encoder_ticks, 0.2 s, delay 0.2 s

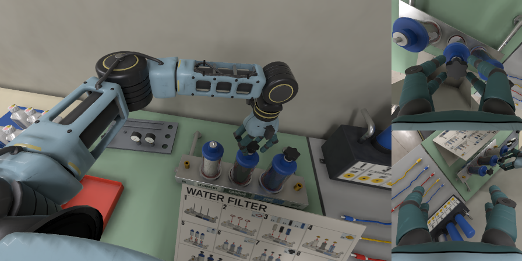R joints 35 106 -21 94 -47 96 115, 375 -436 1254, 12 47 -88, 34 81 48, 112, tips 19 -66 131, 19 66 131, -19 66 131, -19 -66 131. L joints 89 16 -92 85 89 -88 -165, 481 11 1060, 0 0 -100, 60 -80 0, 37, tips 19 27 131, 19 -27 131, -19 -27 131, -19 27 131. Torso joints 809. Base. Head 25 50. Camera 124 30 1505, 58 27 -76, 42 -91 0
2449,3257,1813,3122,1513,3143,3361,112,19,-66,131,19,66,131,-19,66,131,-19,-66,131,3062,2234,1004,3013,3064,1051,171,37,19,27,131,19,-27,131,-19,-27,131,-19,27,131,809,0,0,2048,2332,2614

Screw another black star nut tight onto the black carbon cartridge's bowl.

2449,3257,1812,3122,1513,3142,3360,112,19,-66,131,19,66,131,-19,66,131,-19,-66,131,3067,2232,997,3012,3068,1055,688,35,18,26,131,19,-26,131,-19,-26,131,-19,26,132,810,0,0,2048,2330,2615
